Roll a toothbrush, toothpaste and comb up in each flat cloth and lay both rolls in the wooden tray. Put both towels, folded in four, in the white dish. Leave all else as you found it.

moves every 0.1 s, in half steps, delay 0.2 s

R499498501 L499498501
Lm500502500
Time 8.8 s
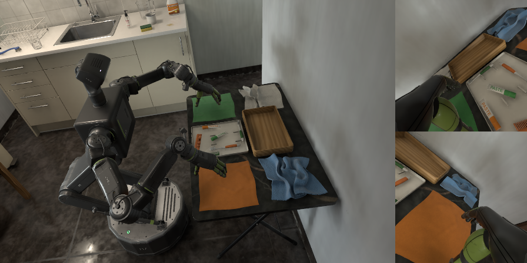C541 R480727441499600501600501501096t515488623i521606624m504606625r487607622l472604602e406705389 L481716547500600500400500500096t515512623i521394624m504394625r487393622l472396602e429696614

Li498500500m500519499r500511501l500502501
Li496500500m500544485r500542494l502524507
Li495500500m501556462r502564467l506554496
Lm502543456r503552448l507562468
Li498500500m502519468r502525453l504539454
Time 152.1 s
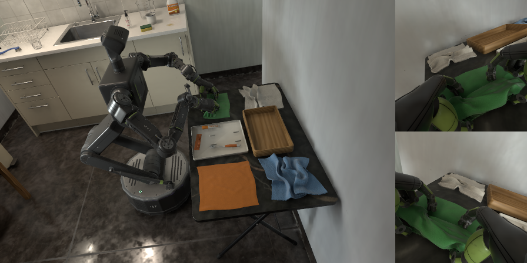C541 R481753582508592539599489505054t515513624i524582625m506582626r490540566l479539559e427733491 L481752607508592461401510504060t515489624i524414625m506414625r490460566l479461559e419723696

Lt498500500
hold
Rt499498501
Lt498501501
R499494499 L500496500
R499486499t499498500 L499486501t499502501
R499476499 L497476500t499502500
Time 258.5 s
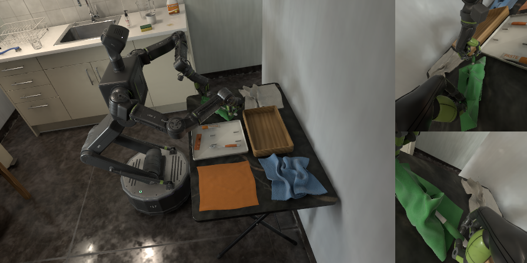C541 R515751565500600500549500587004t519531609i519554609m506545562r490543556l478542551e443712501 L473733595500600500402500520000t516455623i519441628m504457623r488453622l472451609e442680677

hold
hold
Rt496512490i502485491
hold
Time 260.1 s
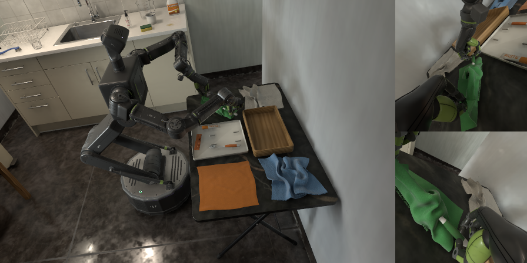C541 R515751565500600500549500587003t518532608i520554609m506545562r490543556l478542551e443712501 L473733595500600500402500520000t516455623i519441628m504458623r488453622l472451609e442680677

hold
hold
hold
hold
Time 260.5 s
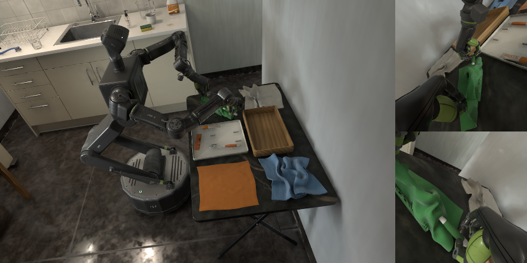C541 R515751565500600500549500587003t518532608i520554609m506545562r490543556l478542551e443712501 L473733595500600500402500520000t516455623i519441628m504458623r488453622l472451609e442680677

hold
hold
hold
hold
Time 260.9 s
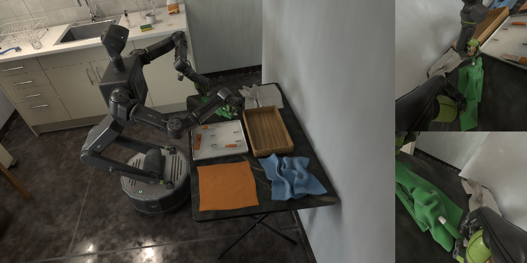C541 R515751565500600500549500587003t518532608i520555610m506545562r490543556l478542551e443712501 L473733595500600500402500520000t516455623i519441628m504458623r488453622l472451609e442680677

hold
hold
hold
hold
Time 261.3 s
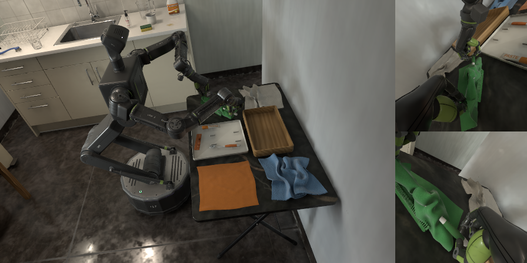C541 R515751565500600500549500587003t518532608i520555610m506545562r490543556l478542551e443712501 L473733595500600500402500520000t516455623i519441628m504458623r488453622l472451609e442680677

hold
hold
hold
hold
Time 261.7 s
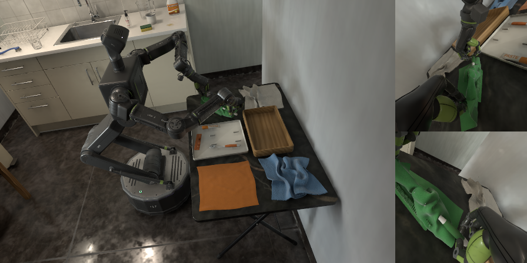C541 R515751565500600500549500587002t517533607i520555610m506545562r490543556l478542551e443712501 L473733595500600500402500520000t516455623i519441628m504458623r488453622l472451609e442680677

hold
hold
hold
Rt498510493
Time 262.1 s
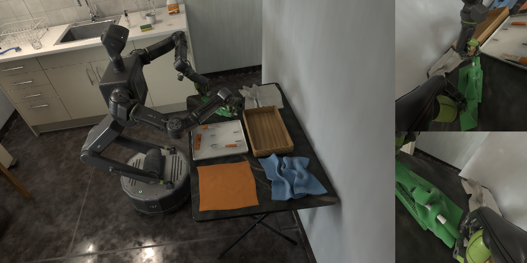C541 R515751565500600500549500587002t517533607i520555610m506545562r490543556l478542551e443712500 L473733595500600500402500520000t516455623i519441628m504458623r488453622l472451609e442680677

Lt501486494
Rt498509493i502485491 L499498499t501487494i500522492m501500499
Rt498508494i502486492 L505502494t501488495i500522493m501500500
Ri502486492 L511504491
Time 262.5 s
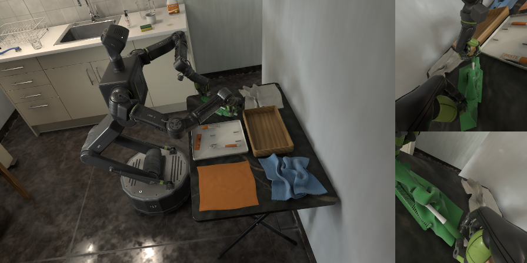C541 R515751565500600500549500587002t517533607i519555610m506545562r490543556l478542551e443712500 L473733595500600500402500520000t516455623i519441628m504457623r488453622l472451609e442680677

Rt498507494 L512502490t501489495i502521493
L512502490
Rt499507495i503486491 L512502490t500489495
L512502490i496518493
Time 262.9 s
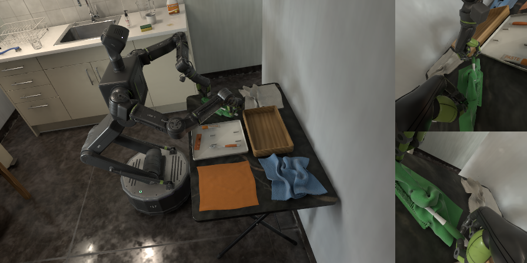C541 R515751565500600500550500587002t515533607i518555611m506545562r490543556l478542551e443712500 L476735593500600500402500520000t518457623i524443627m505457623r488453622l472451609e444681675

Rt501506495 L512502490i495516494
L512504490t500488496i495516494
L512504490
L514502488
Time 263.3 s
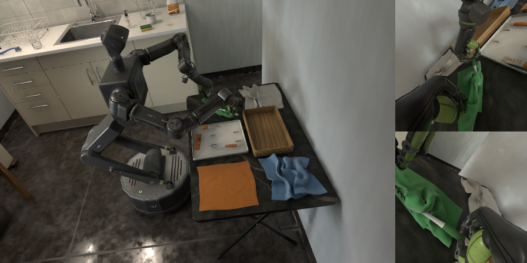C541 R515751564500600500550500587002t515533607i519555610m506545562r490543556l478542551e443712500 L479736591500600500402500520000t516457623i523444627m505458623r488453622l472451609e445682672

L512502490
L508502494
hold
hold
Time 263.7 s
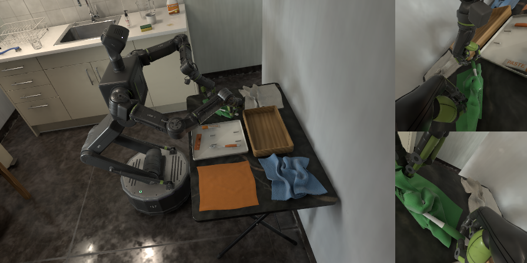C541 R515751564500600500549500587002t515533607i519555610m506545562r490543556l478542551e443712500 L482737588499600500402499520000t515456623i522443627m505457623r488453622l472451609e446683670

hold
hold
hold
R497498503
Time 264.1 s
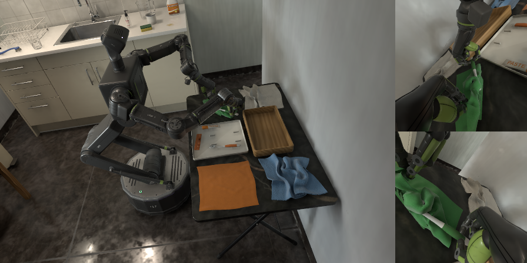C541 R515751565500600500549500587002t515533607i519555610m506545562r490543556l478542551e443712500 L482737588500600500402500520000t515456623i522443627m505457623r488453622l472451609e446683670

L499498501
hold
hold
R497502500 L503492500
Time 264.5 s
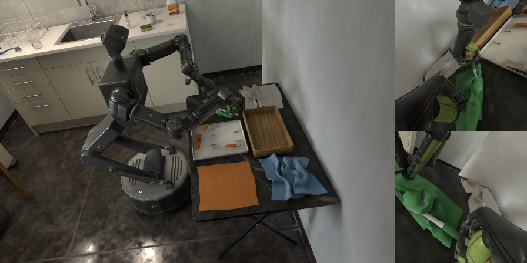C541 R515751565500600500549500587002t515533608i519555610m506545562r490543556l478542551e443712501 L482737588500600500402500520000t515456623i522443627m505457623r488453622l472451609e446683670

R496506502t502510493i503483488m500500501 L508488497t502483492i497521492m500502499
R497508503t503511493i504482487 L510486493t502482492i497522492
R499508501 L508486494t502481492
R497508500 L510486495t503481491
R496508502 L510486495
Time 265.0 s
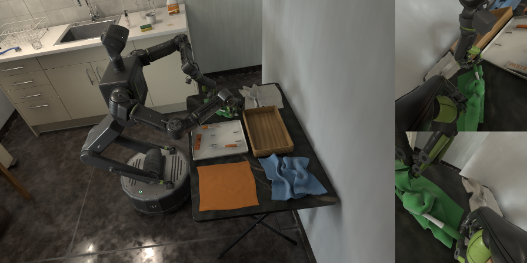C541 R515753565500600500549500587002t515533608i519555610m506545563r490543556l478542551e443713501 L484735587500600500402500520000t515457623i522444627m505458623r488453622l472451609e446682669

R497508503 L510486495e501488493
R499508501 L510486495
R499508501 L510486495
R497506503 L510488495
